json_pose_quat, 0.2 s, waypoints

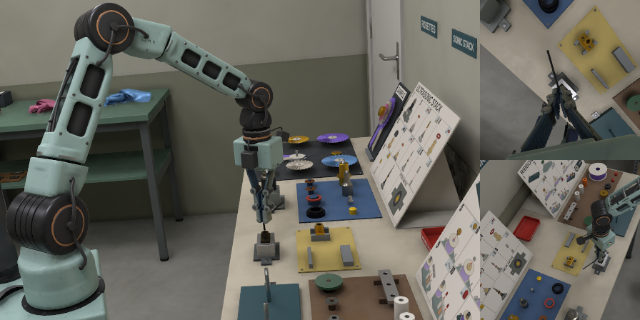R 480 189 87, -1 0 -100, 67 -74 0, 3. Base. Camera 131 -1048 646, 23 92 -31, 96 -27 -10
{"arm": {"position": [0.480, 0.189, 0.087], "rotation": [0.002, -0.932, -0.362, 0.002], "gripper": 0.003}, "base": [0.000, 0.000, 0.000]}

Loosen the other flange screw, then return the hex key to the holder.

{"arm": {"position": [0.481, 0.188, 0.086], "rotation": [0.002, -0.964, -0.265, 0.002], "gripper": 0.000}}
